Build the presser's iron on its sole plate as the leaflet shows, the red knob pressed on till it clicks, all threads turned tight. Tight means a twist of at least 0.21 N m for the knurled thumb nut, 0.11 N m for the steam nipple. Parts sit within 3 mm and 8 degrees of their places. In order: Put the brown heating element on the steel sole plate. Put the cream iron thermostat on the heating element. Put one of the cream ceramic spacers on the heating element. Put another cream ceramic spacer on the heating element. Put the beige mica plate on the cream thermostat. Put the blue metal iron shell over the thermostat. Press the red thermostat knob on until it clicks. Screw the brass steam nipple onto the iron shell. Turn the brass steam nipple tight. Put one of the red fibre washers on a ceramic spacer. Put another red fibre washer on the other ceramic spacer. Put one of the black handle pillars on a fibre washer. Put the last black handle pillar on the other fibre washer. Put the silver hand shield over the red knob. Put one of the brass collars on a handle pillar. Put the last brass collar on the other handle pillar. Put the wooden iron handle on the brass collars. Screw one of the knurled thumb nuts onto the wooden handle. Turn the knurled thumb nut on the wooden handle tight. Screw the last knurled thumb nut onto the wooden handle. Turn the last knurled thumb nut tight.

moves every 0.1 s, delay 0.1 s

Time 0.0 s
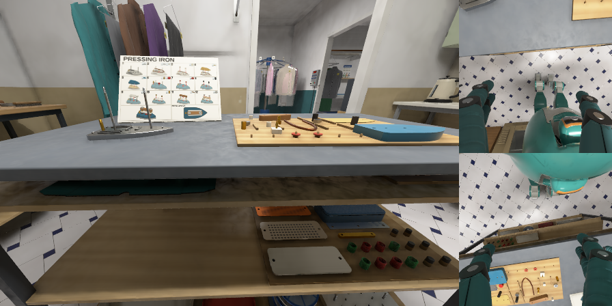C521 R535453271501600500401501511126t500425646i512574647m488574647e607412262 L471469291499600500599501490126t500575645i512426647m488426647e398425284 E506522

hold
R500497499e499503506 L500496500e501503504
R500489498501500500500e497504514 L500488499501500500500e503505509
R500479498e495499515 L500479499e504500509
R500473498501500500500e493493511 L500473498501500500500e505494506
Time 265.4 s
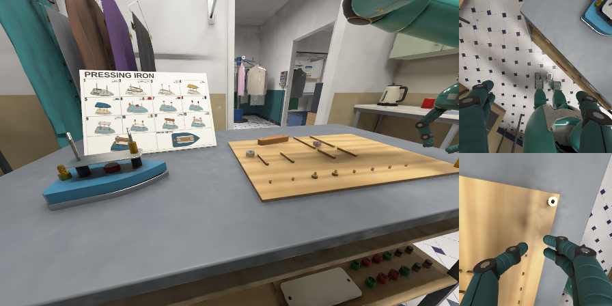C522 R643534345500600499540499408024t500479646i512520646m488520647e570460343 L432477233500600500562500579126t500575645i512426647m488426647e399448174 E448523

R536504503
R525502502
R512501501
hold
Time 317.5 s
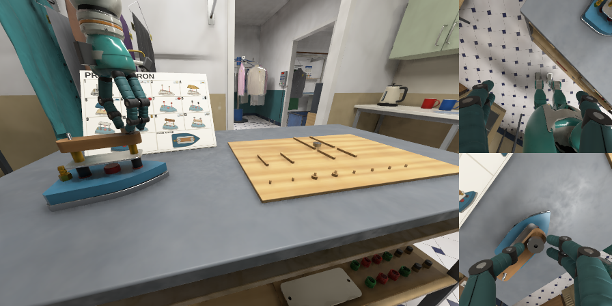C522 R447517332500600499594500467034t500474646i512525647m488525647e471450262 L432477233500600500562500579126t500575645i512426647m488426647e399449174 E448523

R500500500500446501500
R500500500501446501500
R500500500501445501500e502492501
R500500499500445501500
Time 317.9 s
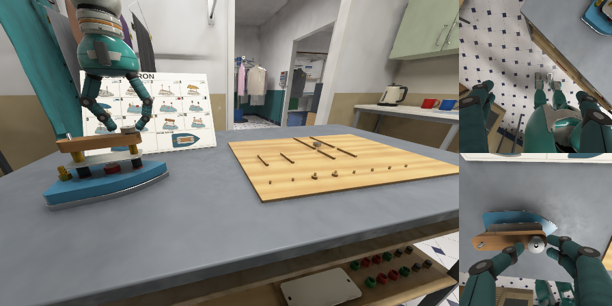C522 R447517332499600499589501546034t500474646i512525647m488525647e472447262 L432477233500600499562500579126t500575645i512426647m488426647e399449174 E448523

R500499500500445501500
R501501499501445500500
R500500500501457500500
R500500500500479500500
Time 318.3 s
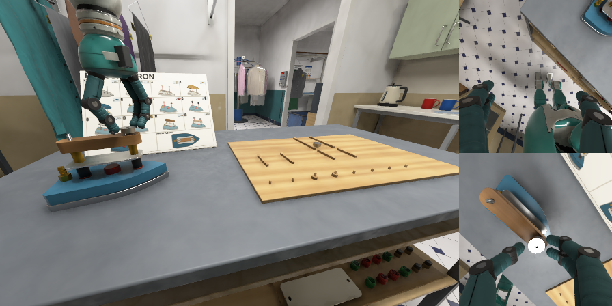C522 R447517331500600499523501597034t500474646i512525647m488525647e472444263 L432477233500600499561500579126t500575645i512426647m488426647e399449173 E448523

hold
hold
R500502500t500505500i500496500m500495500
R500504500t500508500i500492500m500492500
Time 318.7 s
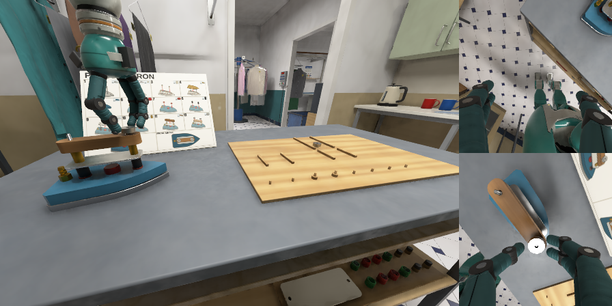C522 R447517331499600499518501598034t500474646i512525647m488525647e473444263 L432477233500600499562500579126t500575645i512426647m488426647e399449173 E448523

R500503500500501500500t500505499i500497499m500496499
R500501500t500503500i500497500m500497500
Rt500505500i500495500m500495500
R500500500500504500500t500500501i500496500
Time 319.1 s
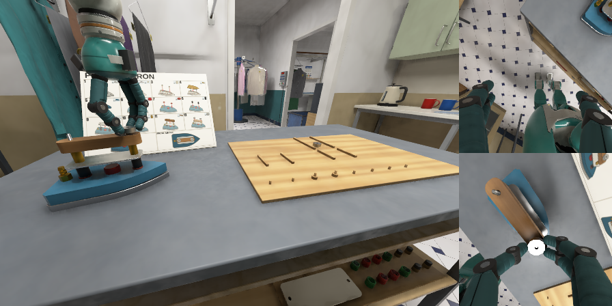C522 R447518331499600499519501598023t500480646i512520646m488520647e472445263 L432477233500600499562500579126t500575645i512426647m488426647e399449174 E448523

R500500500500522500500t500499500i500495500m500499500
R500501500500542500500t500506498i500498499m500496498
R500501500499551499500t500511496i500495498m500492497e499504499
R500500499499552499500t500513495i500493497m500491497
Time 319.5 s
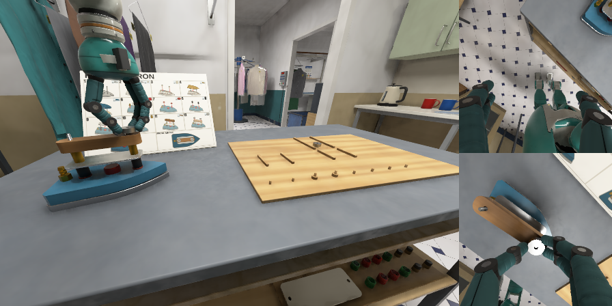C522 R447519331499600499565501576018t500482646i512517646m488518647e472446263 L432477233500600499562500579126t500575645i512426647m488426647e399449174 E448523

R500500500500552499500t500513495i500491497m500490497
R501500500500552499500
R501499500500552500500
R501500500499553500500i500492497m500491497
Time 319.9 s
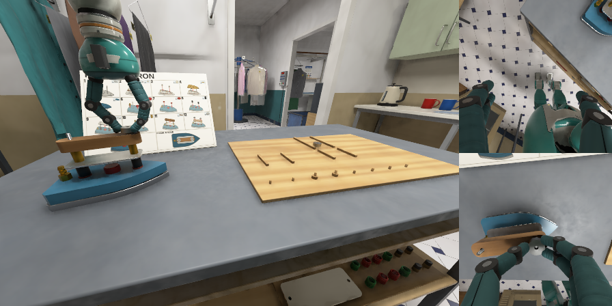C522 R447518332499600499600501509017t500482645i512516646m488517647e471449262 L432477233500600499562500579126t500575645i512426647m488426647e399448174 E448523

R501500499499553499500e500502500
R500500499500552499500
R501499499500552499500
R501499499499552500500
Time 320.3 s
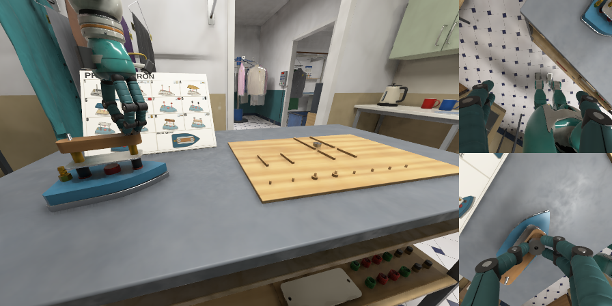C522 R447519332499600499582500443017t500482645i512516646m488517646e471450262 L432477233500600499562500579126t500575645i512426647m488426647e399449173 E448523

R500500499499553500500
R500500499500553499500
R500499499500552499500e500501498
R500499499499552499500
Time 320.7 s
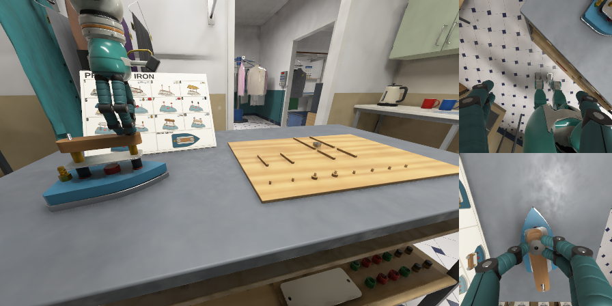C522 R447519332499600500509500400017t500482645i512516646m488517647e471453261 L432477233500600499562500579126t500575645i512426647m488426647e399449173 E448523

R500499499499552500500
R500499499500552500500
R500499499500553499500
R500499499499553499500e500501500
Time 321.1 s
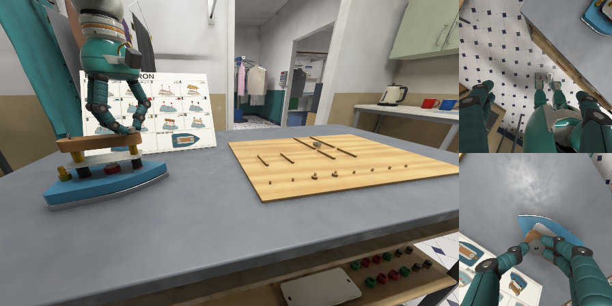C522 R448519332499600499444499417017t500482645i512516646m488517647e470454261 L432477233500600499562500579126t500575645i512426647m488426647e399449173 E448523

R500500499499552500500
R500499499500552500500
R500499499500553499500
R500500499499553499500e500501500
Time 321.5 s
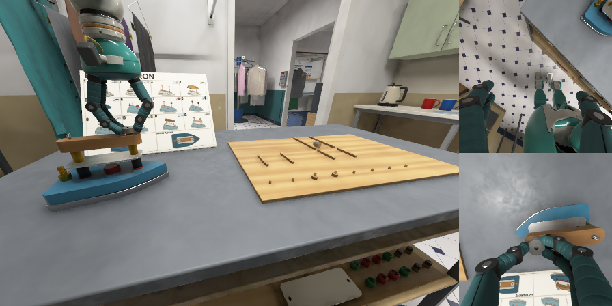C522 R448518331500600499400499491017t500482645i512516646m488517647e470456260 L432477233500600499562500579126t500575645i512426647m488426647e399449173 E448523

R500499500500552500500
R500499500500552500500
R500499500500553499500
R500499500499549499500t500509497i500494498m500493498
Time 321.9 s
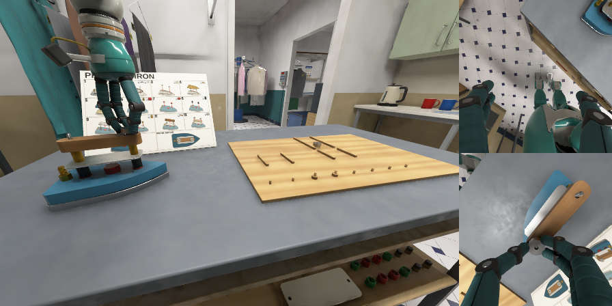C522 R448518331499600499417500556017t500482645i512516646m488517647e470457260 L432477233500600499562500579126t500575645i512426647m488426647e399449174 E448523

R500499500500531500500t500503499i500498499m500498499e500498500
Rt500499500i500501500m500501500
Rt500498500i500502500m500502500
R500498500500498500500t500497500i500503500m500503500
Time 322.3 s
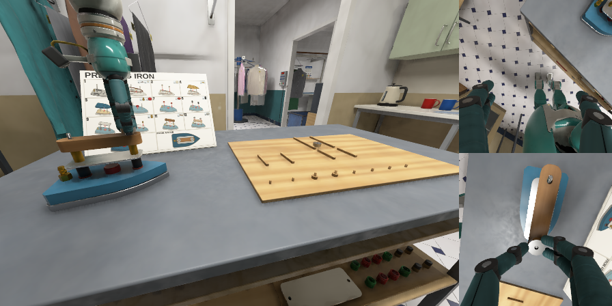C522 R448518331499600499443500582021t500480646i512518646m488519647e470457260 L432477233500600499562500579126t500575645i512426647m488426647e399449174 E448523

R500497500500492500500t500496500i500504500m500504500
R501497500500483500500t500494500i500508500m500506500
R501499500500467500500i500506500
R500500500500453501500
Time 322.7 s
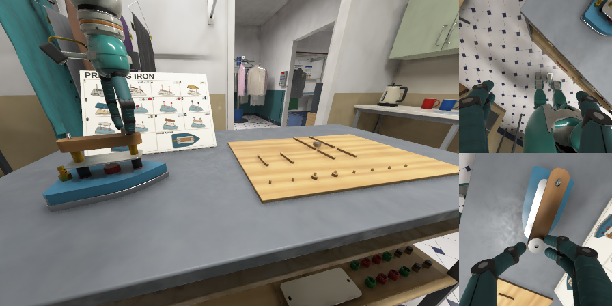C522 R448517331499600499428500570031t500475646i512523646m488523647e470456260 L432477233500600499562500579126t500575645i512426647m488426647e399449174 E448523

R500500500500446501500
R500500501500445501500e501495501
R500500501500445500500
R500500501501445500500
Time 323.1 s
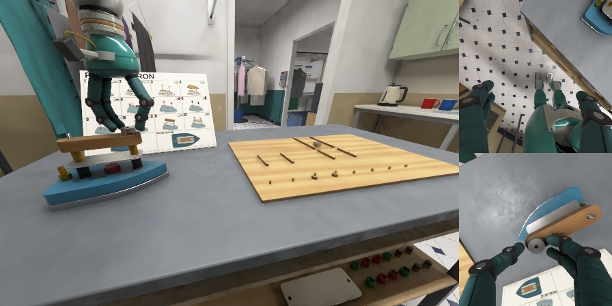C522 R448517332499600499400499498035t500474646i512525646m488525647e470456261 L432477233500600500561500579126t500575645i512426647m488426647e399449174 E448523

R500501500501445501500e500496500
R499500500500445501500
R499499500500445500500
R500499500500445500500
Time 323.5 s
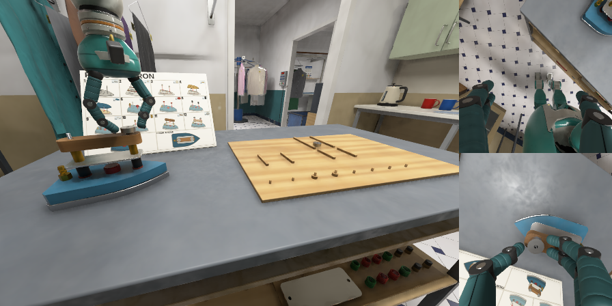C522 R448517332499600499434499425035t500474646i512525646m488525647e470454261 L432477233500600499561500579126t500575645i512426647m488426647e399449174 E448523

R500500500500445501500e501494501
R499500500501445501500
R499500500501445501500
R500500500500445501500
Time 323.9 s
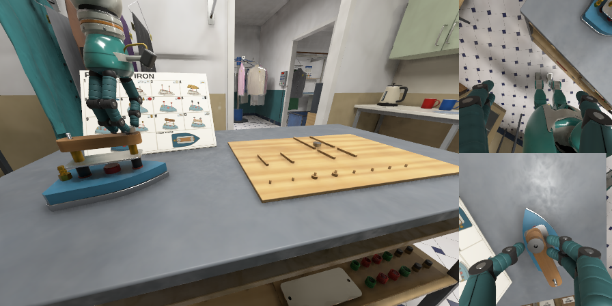C522 R447517332499600499510499401035t500474646i512525646m488525647e471452261 L432477233500600499562500579126t500575645i512426647m488426647e399448174 E448523

R500500500500445501500e501494502
R499500500501445501500
R500499500501445500500
R500500499500445500500
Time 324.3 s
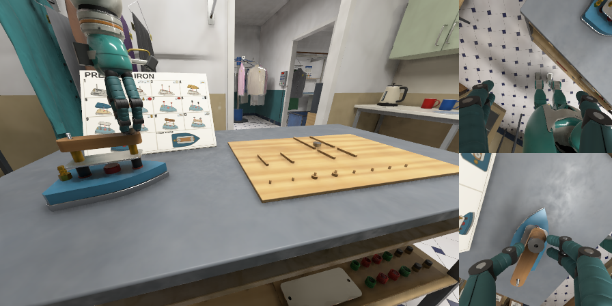C522 R447517332499600499580500440035t500474646i512525646m488525647e471450262 L432477233500600499562500579126t500575645i512426647m488426647e399448174 E448523

R499500499500445501500e502492501
R500500500501446501500
R501499500501446501500
R501501499500445500500
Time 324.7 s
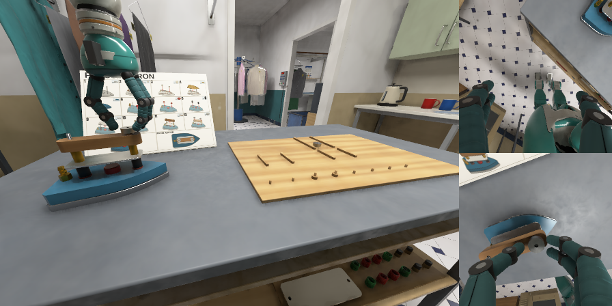C522 R447517332499600499599501517035t500474646i512525646m488525647e472448262 L432477233500600500562500579126t500575645i512426647m488426647e399448174 E448523

R500500500500445500500
R500500500500445501500e502492502
R500500500500445501500
R500500500501449501500
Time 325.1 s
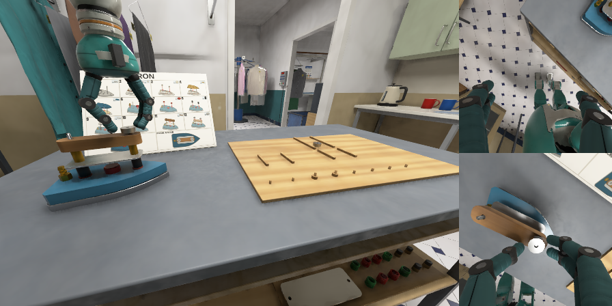C522 R447517331499600499554502584035t500474646i512525646m488525647e472445263 L432477233500600499562500579126t500575645i512426647m488426647e399449174 E448523

R500499500501468501500
R500499500500488500500
hold
hold
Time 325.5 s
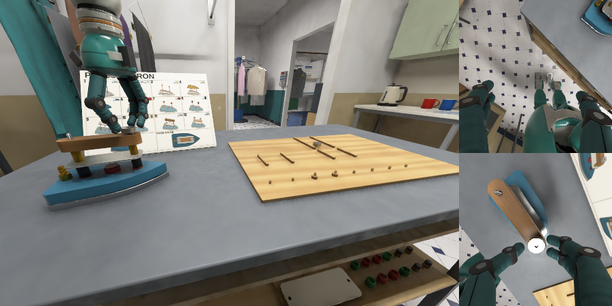C522 R447517331499600499518501598035t500474646i512525646m488525647e473444263 L432477233500600500562500579126t500575645i512426647m488426647e399449174 E448523

R500503499t500505500i500496501m500495500
R501505499500501500500m500494500
R501504499t500506500i500495500m500494500
R500501500500501500500t500506500i500494500m500494500
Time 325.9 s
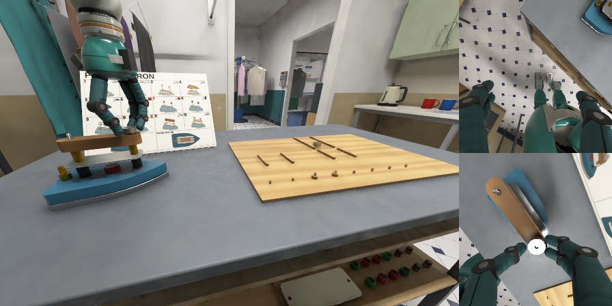C522 R448518331499600499519501598027t500478646i512522647m488521647e472444263 L432477233500600499562500579126t500575645i512426647m488426647e399449174 E448523

Rt500505500i500494500m500494500
R500500500500501500500t500506500i500494500m500494500
Rt500505498i500496498m500496498
Rt500515493i500489495m500489495
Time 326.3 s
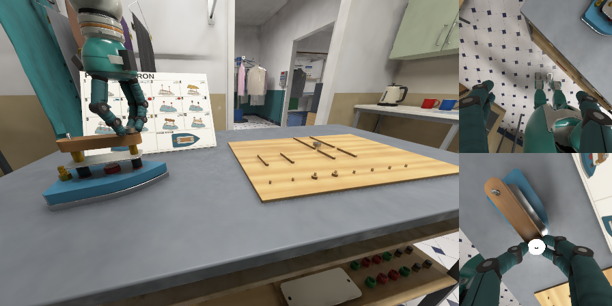C522 R448518331499600499520501598019t500482646i512519648m488517648e472444263 L432477233500600499562500579126t500575645i512426647m488426647e399449174 E448523

R500501500500501500500t500523488i500482492m500482492
R500500500500504500500t500525487i500480491m500480491
R500499500500522500500i500480492
R500499501500542500500e500501499
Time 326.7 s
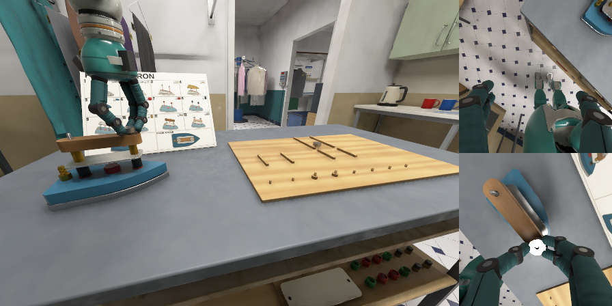C522 R447519331499600499534501594016t500484645i512518646m488516646e472445262 L432477233500600499562500579126t500575645i512426647m488426647e399449174 E448523

R500499501499551499500m500481492
R500499501499552499500t500524488
R500499501500552499500
R501499501500553499500
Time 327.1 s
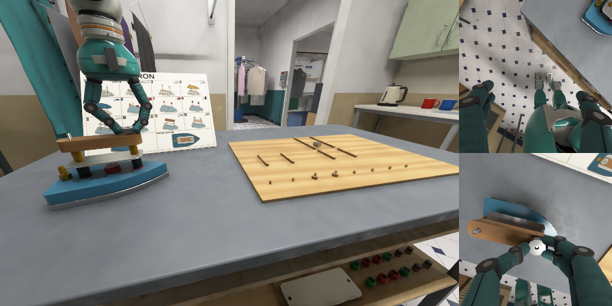C522 R447519331500600499589501545016t500484645i512517646m488516646e472447262 L432477233500600500562500579126t500575645i512426647m488426647e399449174 E448523

R501499501500553500500
R501499500500553500500
R502499500500553499500e499503500
R502499500499552499500
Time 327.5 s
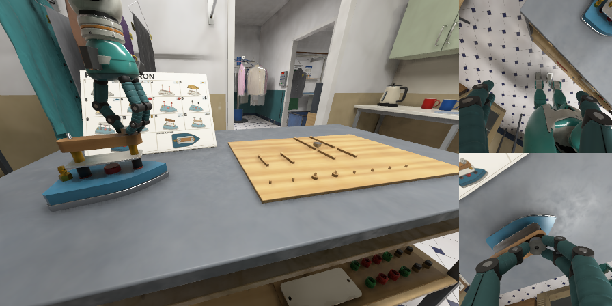C522 R447519332499600499597501478016t500483645i512517646m488516646e471450262 L432477233500600499562500579126t500575645i512426647m488426647e399449174 E448523

R501499500499552499500
R502499500500553499500
R502499499500553499500
R502499499499553500500e500501500
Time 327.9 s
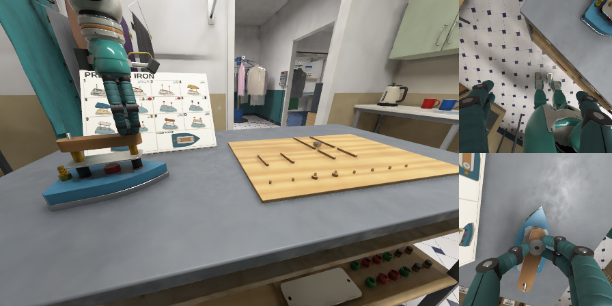C522 R447519332500600499554500416016t500483645i512517646m488516646e471452261 L432477233500600499562500579126t500575645i512426647m488426647e399449174 E448523

R501499499499553500500
R501499499500553499500
R500499499500553499500
R500499499499552500500
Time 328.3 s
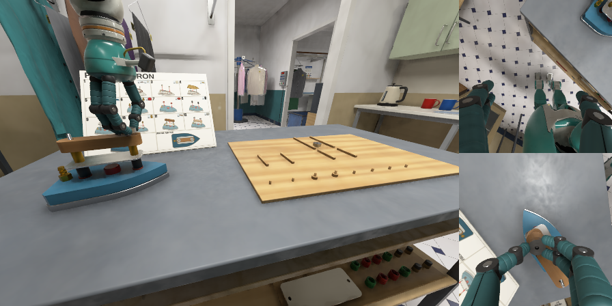C522 R448519332500600500478499402016t500484645i512517646m488516646e471453261 L432477233500600499562500579126t500575645i512426647m488426647e399449173 E448523

R500499499499552500500e500500500
R500499499499553499500
R499499498500553499500
R499499498500553500500
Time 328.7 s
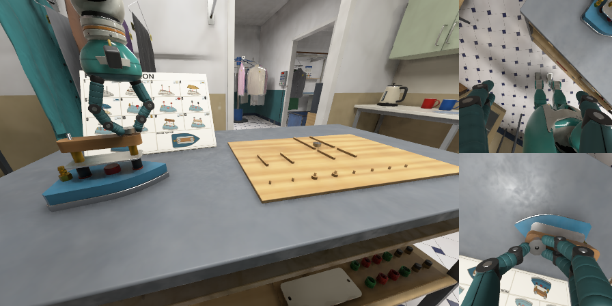C522 R448519332500600499411500455016t500483645i512517646m488516646e470455261 L432477233500600499562500579126t500575645i512426647m488426647e399449174 E448523

R499499499500553500500
R499499499499553500500e500500500
R498499499500553500500
R498499499500553500500
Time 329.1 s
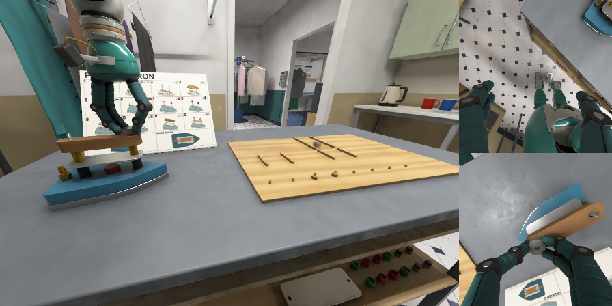C522 R448519331500600499405500531016t500483645i512517646m488516646e470457260 L432477233500600499562500579126t500575645i512426647m488426647e399449174 E448523

R498499500500553500500
R498499500500549500500t500519492i500486495m500485495e500499501
R498499500500531500500t500507498i500495499m500495499
Rt500499500i500501500m500501500
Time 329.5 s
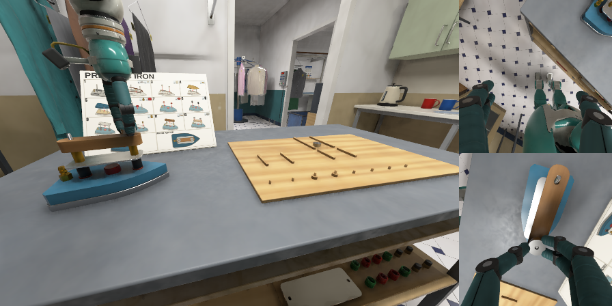C522 R448519331500600499441500581017t500483645i512517646m488516647e470457260 L432477233500600500562500579126t500575645i512426647m488426647e399449174 E448523

Rt500498500i500502500m500502500
Rt500498499i500503499m500503499
R499500500500499500500t500497499i500504499m500504499
Rt500494499i500506500m500507500
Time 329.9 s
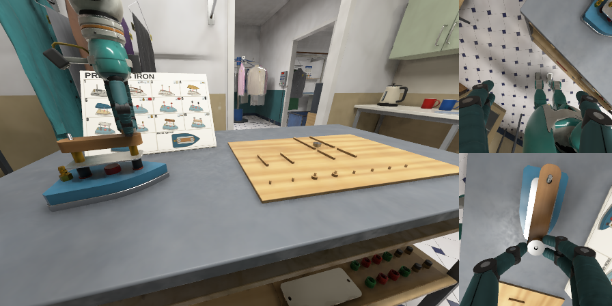C522 R447519331499600499444500583024t500479645i512521646m488519646e470457260 L432477233500600499561500579126t500575645i512426647m488426647e399449174 E448523

Rt500493500
Rt500496501
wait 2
R501499500
R501498500500498500500
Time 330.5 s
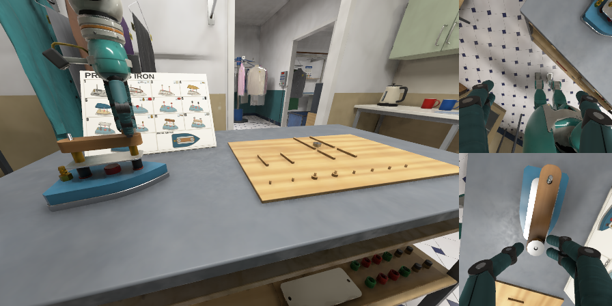C522 R448519331499600499443500582035t500473646i512525646m488525647e470457260 L432477233500600499562500579126t500575645i512426647m488426647e399449174 E448523

R500497500500492500500
R500497500500483500500
R500498501500470500500
R500499501500458501500
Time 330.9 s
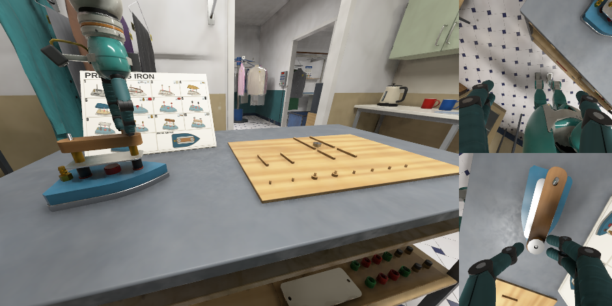C522 R448518331500600499433500574035t500473646i512525646m488525647e470457260 L432477233500600499562500579126t500575645i512426647m488426647e399449174 E448523

R500500500500453501500
R500500500500452501500e501495500
R500500500500452500500
R500500501501452501500
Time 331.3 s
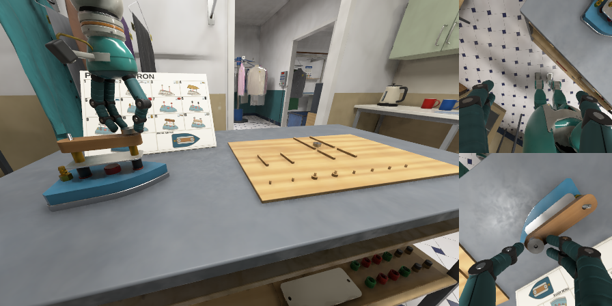C522 R448518331499600499400499508035t500473646i512525646m488525647e470455261 L432477233500600500562500579126t500575645i512426647m488426647e399448173 E448523

R500501501501452501500
R500500500500455500500
R500500500500471500500e500495501
hold
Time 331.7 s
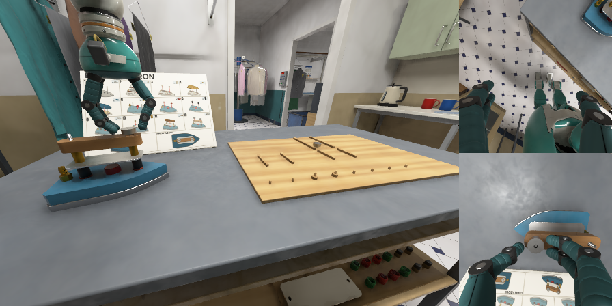C522 R448518331499600499417499445035t500473646i512525646m488525647e470454261 L432477233500600499562500579126t500575645i512426647m488426647e399449174 E448523

hold
hold
R500501500t500505499i500497500m500496500
R500503500t500506499i500496500m500495500
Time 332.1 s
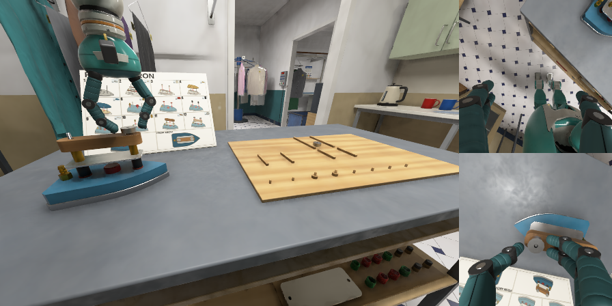C522 R448517332499600499419499442035t500473646i512525646m488525647e470453261 L432477233500600500562500579126t500575645i512426647m488426647e399448174 E448523

R500503500t500506500i500496500m500495500
R501501500500501500500t500504500i500496500m500495500
Rt500504500i500496500m500495500
R500500500500501500500t500505500i500496500m500495500
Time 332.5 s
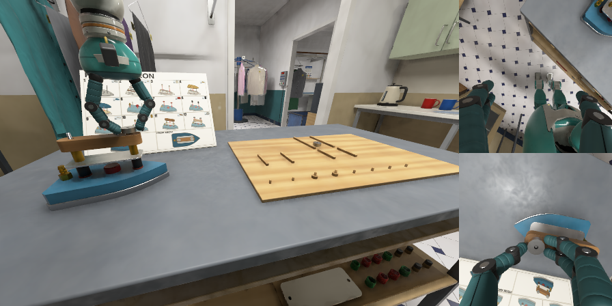C522 R448518332499600499418499442024t500479645i512521646m488520647e470454261 L432477233500600499562500579126t500575645i512426647m488426647e399448174 E448523

Rt500500501i500496500m500498500
R500500500500501500500t500504498i500497499m500496498
Rt500514494i500490497m500489496
R500500500500504500500t500523489i500484494m500483493
